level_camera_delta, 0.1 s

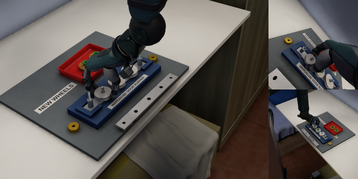R -100 586 682, -2 100 1, -90 -3 44, 39, tips 15 19 124, 24 74 125, 7 73 125. Base. Camera 639, -2 65 76, 100 3 0

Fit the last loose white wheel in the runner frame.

R500500500500500500499t500499500i500501500m500501500 B500500500
